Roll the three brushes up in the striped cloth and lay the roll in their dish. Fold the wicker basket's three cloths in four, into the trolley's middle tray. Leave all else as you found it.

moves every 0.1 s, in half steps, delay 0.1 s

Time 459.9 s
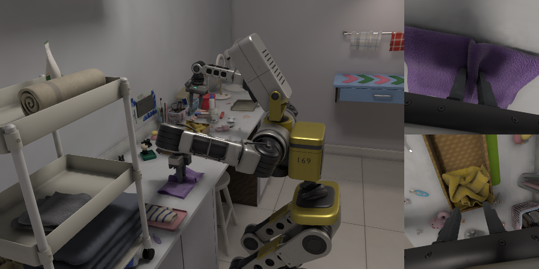C523 R486648700486599506408485537040e558608667 L472686567500600500542500591020e473608499

L500504500
L500504500500500500490
L501504499500500500490
L501504499500500500494
L500504500500500500494
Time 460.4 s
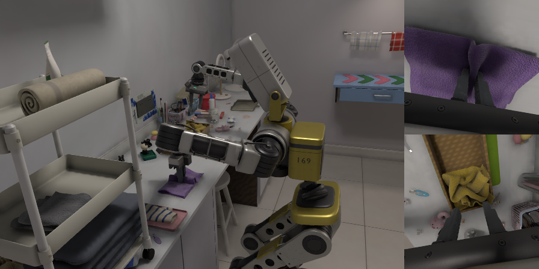C523 R486648700486599506408485537040e558608667 L472686567500600500542500591012e473608499

L500504500500502500495
L500504500500502500495
L500504500500500500495
hold
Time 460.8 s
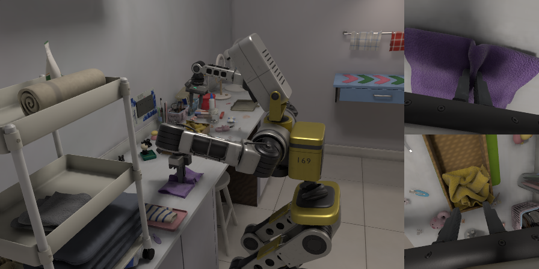C523 R486648700486599506408485537040e558608667 L472686567500600500542500591009e473608499

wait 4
L500492500
L499482499
L500468497
L500456497
